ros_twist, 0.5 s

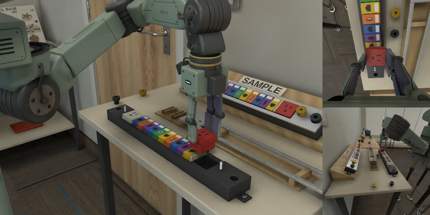R 509 -271 98, 0 1 -100, 100 -6 0, 44. Base. Camera 51 -738 438, 55 73 -40, 80 -61 -2

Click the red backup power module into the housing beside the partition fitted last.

twist: {linear: {x: -0.012, y: -0.035, z: -0.022}, angular: {x: -0.01, y: 0.00, z: 0.08}}
gripper: {position: 0.033}
cmd_vel: {linear: {x: 0.000, y: 0.000}, angular: {z: 0.000}}
